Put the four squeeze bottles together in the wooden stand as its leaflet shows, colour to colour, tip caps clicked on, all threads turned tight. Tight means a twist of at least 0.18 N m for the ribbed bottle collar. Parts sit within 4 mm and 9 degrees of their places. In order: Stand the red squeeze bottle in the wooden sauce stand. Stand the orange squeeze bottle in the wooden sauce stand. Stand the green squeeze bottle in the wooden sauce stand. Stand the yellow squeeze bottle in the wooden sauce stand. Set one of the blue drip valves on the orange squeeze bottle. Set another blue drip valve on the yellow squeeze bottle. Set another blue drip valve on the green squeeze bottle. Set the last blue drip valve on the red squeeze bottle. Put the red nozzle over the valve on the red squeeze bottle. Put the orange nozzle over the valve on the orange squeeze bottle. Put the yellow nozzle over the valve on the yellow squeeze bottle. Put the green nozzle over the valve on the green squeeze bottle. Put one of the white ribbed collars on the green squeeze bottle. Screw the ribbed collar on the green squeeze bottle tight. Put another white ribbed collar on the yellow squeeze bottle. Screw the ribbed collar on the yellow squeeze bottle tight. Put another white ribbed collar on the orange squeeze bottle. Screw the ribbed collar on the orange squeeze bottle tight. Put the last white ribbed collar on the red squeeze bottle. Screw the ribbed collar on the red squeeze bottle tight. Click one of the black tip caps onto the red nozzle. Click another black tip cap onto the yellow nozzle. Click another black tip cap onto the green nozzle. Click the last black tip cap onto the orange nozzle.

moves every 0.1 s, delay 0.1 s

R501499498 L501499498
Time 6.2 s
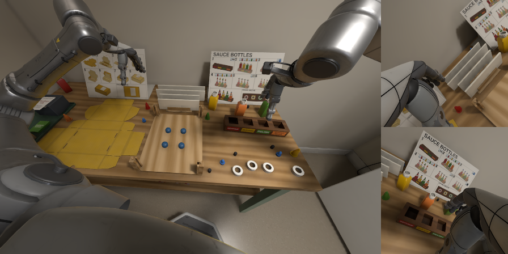C549 R565576336500600500534500594103t509490633i525612635m507613635r489613631e633539273 L438571380500600500466500406104t509510633i525388635m507387635r489387631e367565311

R505496497
R512490494
R525490489
R538494483
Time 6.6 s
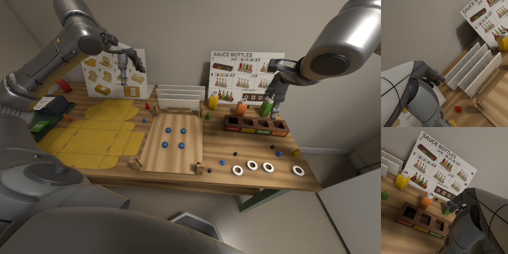C549 R570573334500600500534500594103t509490633i525612635m507613635r489613631e637538268 L438571380500600500466500406104t509510633i525388635m507387635r489387631e367565311

R548498480 L501498498
R551499479
R552499479
R552499479
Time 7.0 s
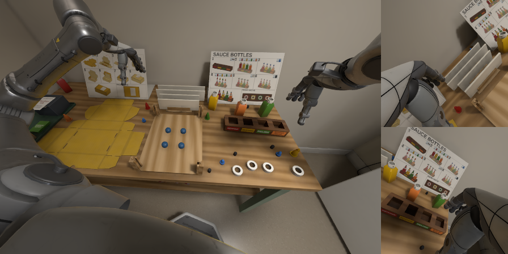C549 R590573326500600500533500594103t509490633i525612635m507613635r489613631e647538246 L438571380500600500466500406104t509510633i525388635m507387635r489387631e367565311

R551499479
R551500479
R551500478
R551500478
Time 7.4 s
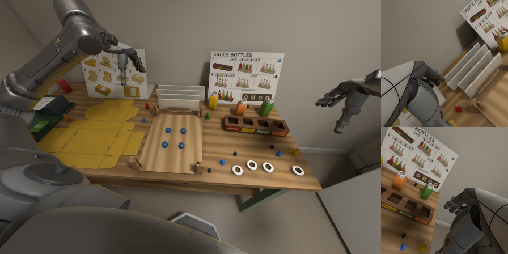C549 R611573318500600500533500594103t509490633i525612635m507613635r489613631e651536222 L438571381500600500466500406104t509510633i525388635m507387635r489387631e367565311

R551499479
R551499479
R547499481
R541500483
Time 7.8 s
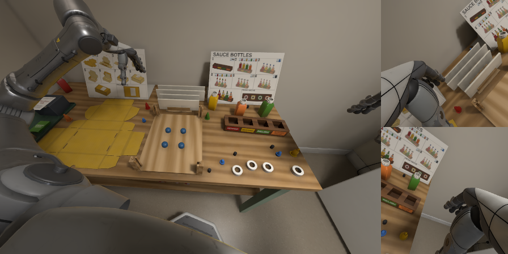C549 R632573310500600500533500594103t509490633i525612635m506613635r489613631e648531203 L438571381500600500466500406104t509510633i525388635m507387635r489387631e367565311

R531504487
R520509491
R510509495
hold
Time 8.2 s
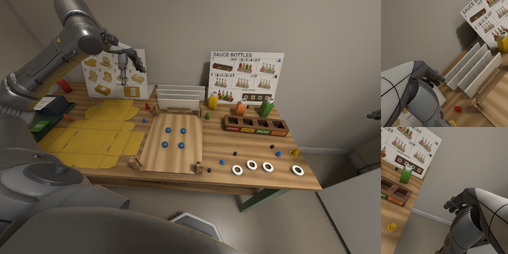C549 R642576306500600500533500594103t509490633i525612635m506613635r489613631e646528196 L438571381500600500466500406104t509510633i525388635m507387635r489387631e367565312

hold
hold
hold
hold
R499499498
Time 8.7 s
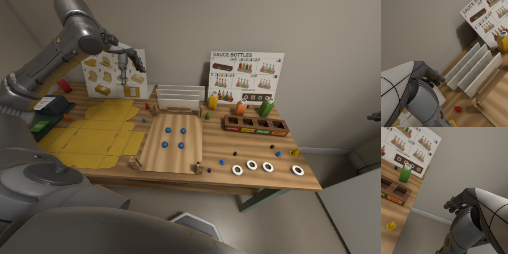C549 R642576306500600500534500594103t509490633i525612635m506613635r489613631e646528196 L438571381500600500466500406104t509510633i525388635m507387635r489387631e367565312

R499498498
R499498498
hold
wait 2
B500503500
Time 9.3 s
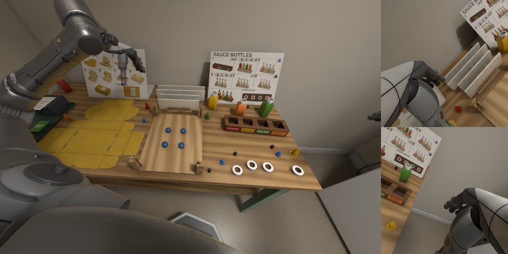C549 R642575306500600500534500594103t509490633i525612635m506613635r489613631e646527196 L438571381500600500466500406104t509510633i525388635m507387635r489387631e367565312

B499511500
B497521499
B495532499
B494542499
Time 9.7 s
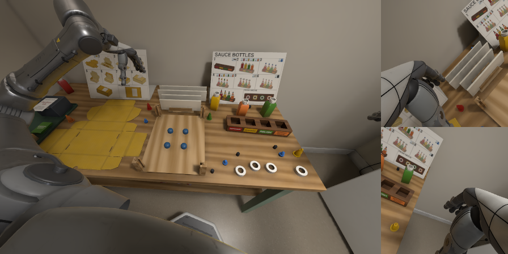C549 R641576306500600500534500594103t509490633i525612635m506613635r489613631e647527196 L437570381500600500466500406104t509510633i525388635m507387635r489387631e367565311

B493551499
B492558499
B491564499
B491568499
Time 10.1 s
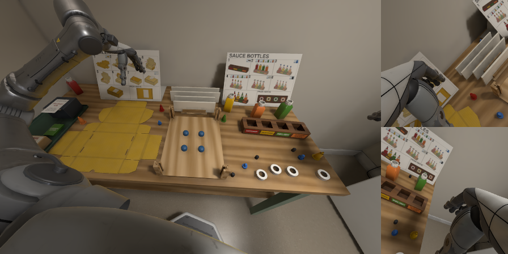C549 R641576306500600500534500594103t509490633i525612635m506613635r489613631e649527195 L438570381500600500466500406104t509510633i525388635m507387635r489387631e370565311

B491570499
B491570499
B491568499
B491563499
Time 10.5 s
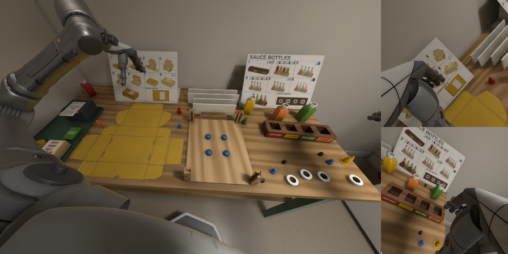C549 R642575306500600500534500594103t509490633i525612635m506613635r489613631e647527196 L438571381500600500466500406104t509510633i525388635m507387635r489387631e367565311

B492558499
B493552499
B494543499
B496533499
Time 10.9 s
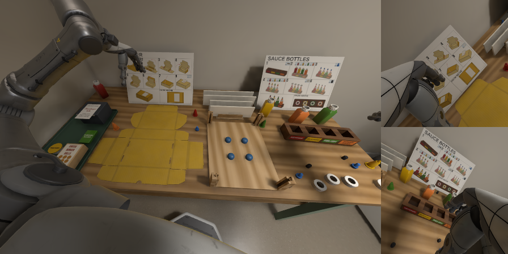C549 R642575306500600500534500594103t509490633i525612635m506613635r489613631e647527196 L438571381500600500466500406104t509510633i525388635m507387635r489387631e368565311

B497522500
B498512500
hold
hold
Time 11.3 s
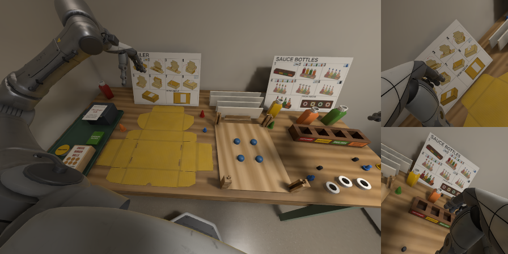C549 R642575306500600500534500594103t509490633i525612635m506613635r489613631e647527196 L438571381500600500466500406104t509510633i525388635m507387635r489387631e368565312

hold
hold
hold
hold
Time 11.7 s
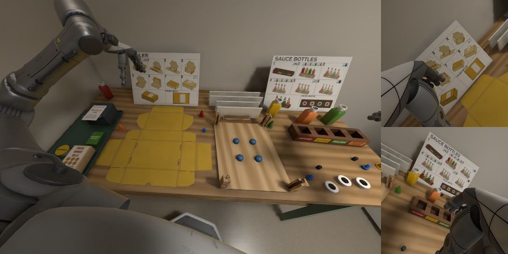C549 R642575306500600500534500594103t509490633i525612635m506613635r489613631e646527196 L438571381500600500466500406104t509510633i525388635m507387635r489387631e367565311

Lr500504501
Lr499525499
Li501500500r499561478
Lr500563450
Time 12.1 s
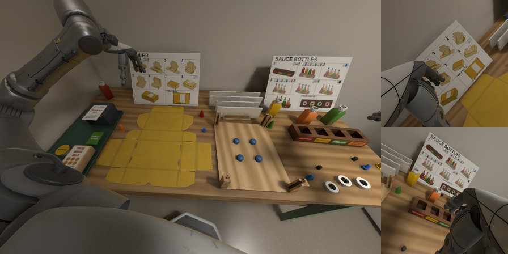C549 R642575306500600500534500594103t509490633i525612635m506613635r489613631e646527196 L438571381500600500466500406104t509510633i525388635m507387635r487419628e367565312

Lr502537445
Lr502509464
Lr501499488
Lr500500496
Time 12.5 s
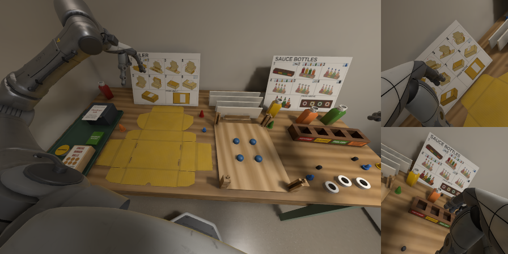C549 R642575306500600500534500594103t509490633i525612635m506613635r489613631e646527196 L438571381500600500466500406104t509510633i526388635m507387635r489456573e367565311

L498498500t501496501i500503501m500502500
L492495504t501492501i500507501m500506500
L484495509500499500500t502490500i500509500m500509500
L473502516500496500500t502490500i500510500m500511500
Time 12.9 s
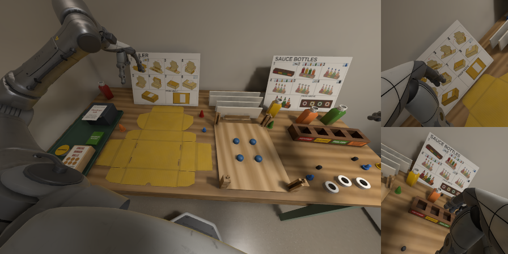C549 R642575306500600500534500594103t509490633i525612635m506613635r489613631e646527196 L435569383500600500467500406092t510502634i526395636m506393635r489456572e366564311

L465510521500493500500t502490500i500509499m500511500
L459514525501490500500t502490500i500510500m500511500
L457516527501488500500t502490500i500510500m500510500
L457516527501487501500t501491500i500505500m500510500
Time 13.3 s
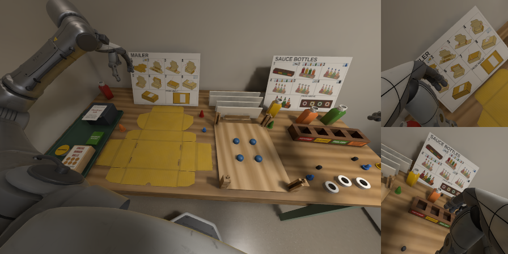C549 R642575306500600500534500594103t509490633i525612635m506613635r489613631e646527196 L419575393501600500479500402066t512490634i526408636m506407635r489456572e364566308

L457516527500487501500t501496500i500505500m500505500
L457516527501486501500t500501500i500501500m500501500
L457516527501485501500t500491499i500506499m500504499r500500498
L457516527501484501500t500499500i500502500m500502500r501500500
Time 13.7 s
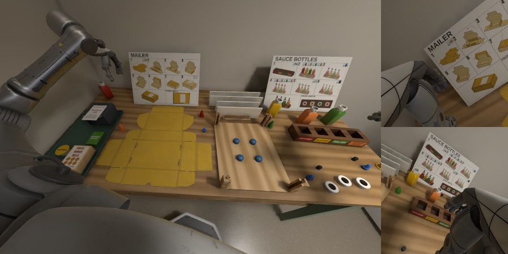C549 R642575306500600500534500594103t509490633i525612635m506613635r489613631e646527196 L399583406500600499501499400052t513482634i526414635m506414635r489456571e365568308

L457516527501484501500t500495500i500503500m500503500r501500500
L457516527501485501500t499503500i500500501m500500501r500500501
L457515527502485501500
L457515528502485501500
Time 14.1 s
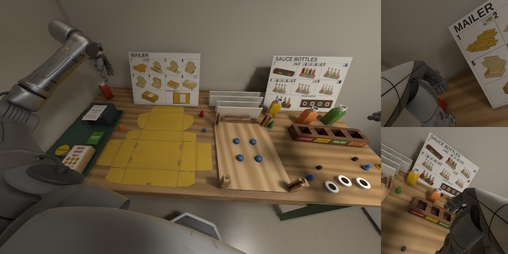C549 R642575306500600500534500594103t509490633i525612635m506613635r489613631e646527196 L384589417501600499520499402052t513483634i526414636m506415636r489456571e368570312

L458516527501486501500
L458515527501488501500
L460515526501489501500
L464513523501490502500
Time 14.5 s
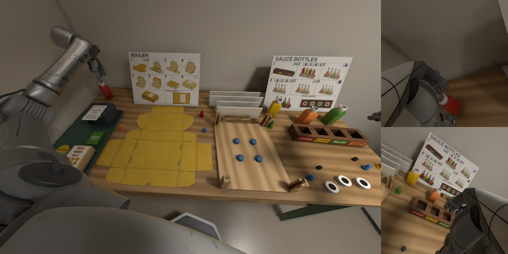C549 R642575306500600500534500594103t509490633i525612635m506613635r489613631e646527196 L366596428502600499537498407053t513484634i526414636m506415636r489456571e375571320

L471513518501493502500
L482513512502496502500
L490511506
L496506502
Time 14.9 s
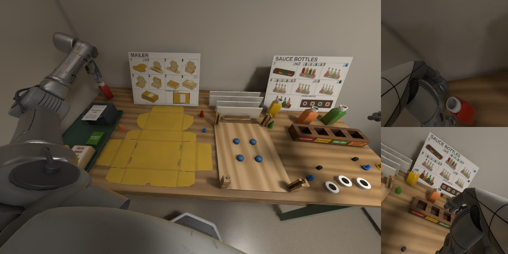C549 R642575305500600500534500594103t509490633i525612635m506613635r489613631e646527195 L357602434500600500544499410053t513484634i526414636m506415636r489456571e381571326

hold
L501499499
hold
hold
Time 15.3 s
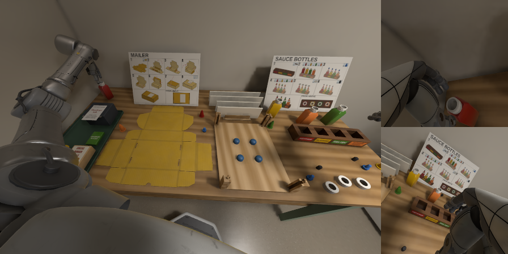C549 R642575306500600500534500594103t509490633i525612635m506613635r489613631e646527196 L357602435500600500544500410053t513484634i526414636m506415636r489456571e381571326

hold
L501498498
L501497497
hold
hold
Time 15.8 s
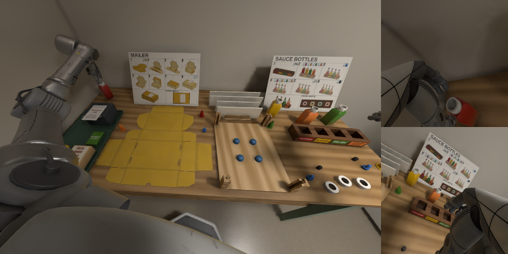C549 R642575306500600500534500594103t509490633i525612635m506613635r489613631e646527196 L357602434499600500543500410053t513484634i526414636m506415636r489456571e381571325

hold
L501507500t500498500i500503499m500503499
L501515501t501495500i500506499m500506499
L501518500
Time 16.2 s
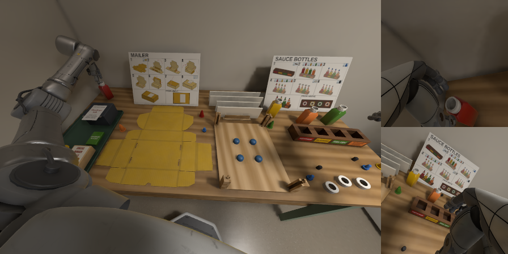C549 R642575306500600500534500594103t509490633i525612635m506613635r489613631e646527196 L357606435500600500543500410046t513481634i526419635m506419635r489456571e381573326

L500513499t501496500i500505500m500504500
L500507498t501497500i500504500m500504500
Lt500497500i500504500m500504500
Lt500497500i500504500m500504500
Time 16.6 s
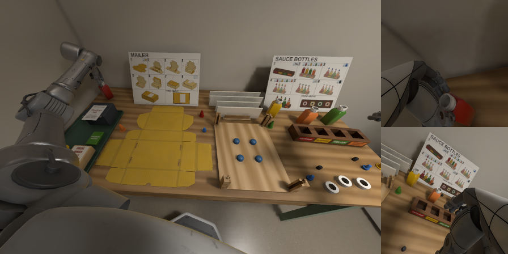C549 R642575306500600500534500594103t509490633i525612635m506613635r489613631e646527195 L357609435500600500544500410038t514478634i526423635m506423635r489456571e381574325

Lt501497500i500504500m500504500
Lt501497500i500504500m500504500
Lt501497500i500504500m500504500
Lt500497500i500504500m500504500
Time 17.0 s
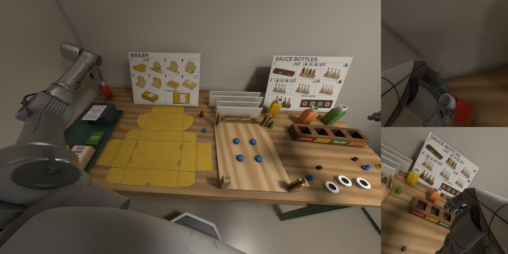C549 R642575306500600500534500594103t509490633i525612635m506613635r489613631e646527196 L357609435500600500544500410030t515474634i526428635m506428635r489456571e381574325

Lt500497500i500504500m500504500
Lt500497500i500501500m500504500
Lt500496499i499502499m500501499
Lt501484496i499507498m500506497r500500497
Lt502473492i498513496m500511495
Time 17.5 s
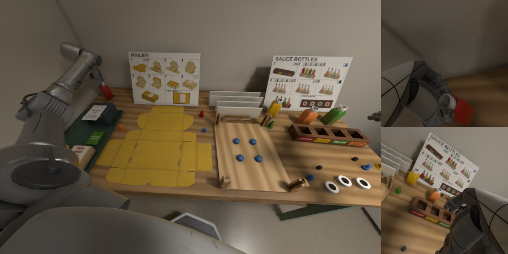C549 R642575306500600500534500594103t509490633i525612635m506613635r489613631e646527196 L357609435500600500544500410025t515472634i525430635m506431635r489456571e381574325

Lt503471490i498515495m500513494r500500497
Lt503471490i498516495m499514494r500500497
L500496499t502471490r500500497
L500486499t502472490r500500497
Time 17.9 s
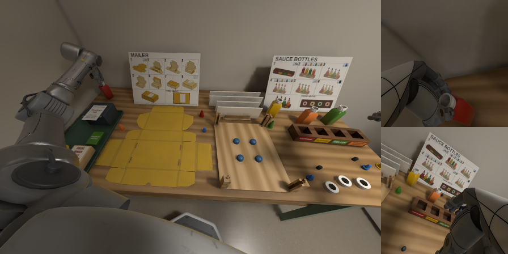C549 R642575306500600500534500594103t509490633i525612635m506613635r489613631e646527195 L357609435500600500543500410022t515470634i526431635m506432634r489456566e381574325

L501472498t502471490r500499497
L501458498t502471490r500499497
L500448498t502471490r500499497
L500444498t502471490r500499497
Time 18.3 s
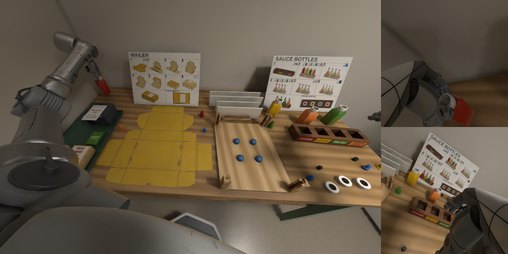C549 R642575305500600500534500594103t509490633i525612635m506613635r489613631e646527195 L357594435500600500543500410022t515470634i526431635m505432634r489455563e382567327

L501444498t502471490
L501444498t502471490r500499499
L501444498t502471490r500499499
L501445498t502472490
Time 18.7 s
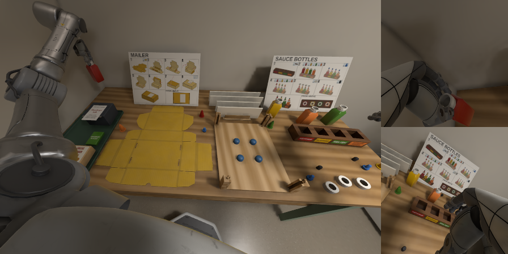C549 R642575305500600500534500594103t509490633i525612635m506613635r489613631e646527195 L357569435500600500543500410022t515470634i526431635m505432634r489454560e386554332

L501446498t502472490m501514495
L501451498t502472490
L501459498t502471490
L501473498t502471490
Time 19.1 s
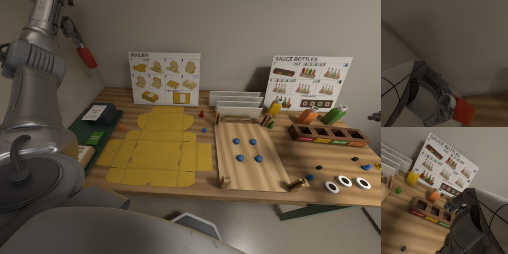C549 R642575305500600500534500594103t509490633i525612635m506613635r489613631e646527195 L357551435500600500543500410022t515470634i527431635m507432635r489454560e395539337

L500485498t502471490
L500494498t502471490
Lt502471490
Lt502471490
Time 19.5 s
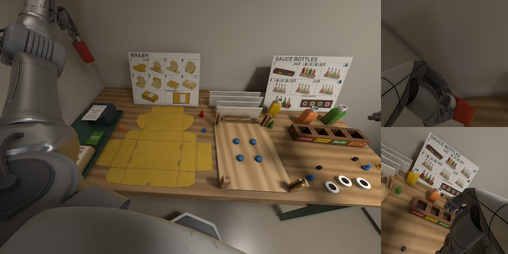C549 R642575305500600500534500594103t509490633i525612635m506613635r489613631e646527195 L357549435500600500543500410022t515470634i527431635m507432635r489454560e398535338

Lt502471490
L501498498t502471490
Lt502471490
Lt502471490 B501498500
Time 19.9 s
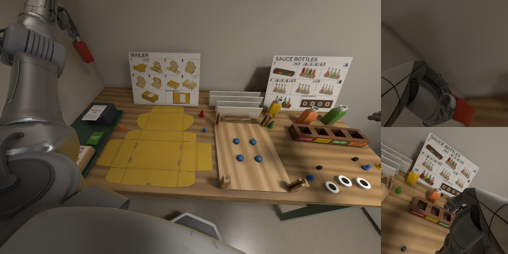C549 R642575305500600500534500594103t509490633i525612635m506613635r489613631e646527195 L357548435500600500543500410022t515470634i527431635m507432635r489454560e398535338

Lt502471490 B502492500
Lt502471490 B505482500
Lt502471490 B508472500
Lt502471490 B511463500
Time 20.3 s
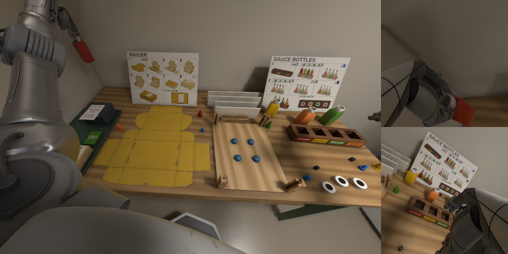C549 R642575305501600500534500594103t509490633i525612635m506613635r489613631e648527195 L358549435500600500544500410022t515470634i527431635m507432635r489454560e400535338

Lt502471490 B513454500
Lt502471490 B516447500
Lt502471490 B517441500
Lt502471490 B519437500
